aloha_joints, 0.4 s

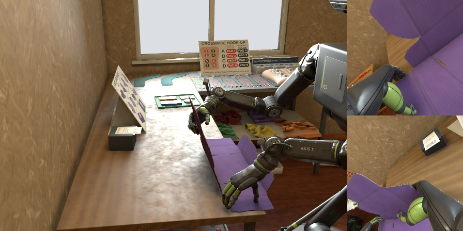R joints 27 20 -8 85 71 -63 52, 578 -119 908, 0 98 -21, 91 -9 -39, 36, tips 15 21 125, 21 72 125, 4 72 125, -12 73 122, -28 75 109. L joints 60 55 -85 105 33 -56 67, 502 239 775, -1 0 -100, -100 1 1, 84, tips 14 3 124, 21 -96 125, 4 -96 125, -12 -97 122, -27 -96 107. Torso joints 392. Base. Camera 802 1171 1447, -8 -93 -36, -100 9 -2
[1.043, 0.959, -1.486, 1.836, 0.582, -0.980, 1.161, 0.88, 0.014, 0.003, 0.124, 0.021, -0.096, 0.125, 0.004, -0.096, 0.125, -0.012, -0.097, 0.122, -0.027, -0.096, 0.107, 0.477, 0.347, -0.136, 1.490, 1.233, -1.105, 0.910, 0.38, 0.015, 0.021, 0.125, 0.021, 0.072, 0.125, 0.004, 0.072, 0.125, -0.012, 0.073, 0.122, -0.028, 0.075, 0.109, 0.392, 0.000, 0.000, 0.000]

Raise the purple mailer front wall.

[1.018, 0.956, -1.492, 1.830, 0.541, -0.968, 1.190, 0.72, 0.020, -0.004, 0.126, 0.021, -0.096, 0.126, 0.003, -0.097, 0.125, -0.012, -0.097, 0.122, -0.028, -0.097, 0.106, 0.234, 0.348, -0.026, 1.650, 1.492, -1.030, 0.313, 0.38, 0.015, 0.021, 0.125, 0.021, 0.072, 0.125, 0.004, 0.072, 0.125, -0.012, 0.073, 0.121, -0.028, 0.075, 0.109, 0.392, 0.000, 0.000, 0.000]
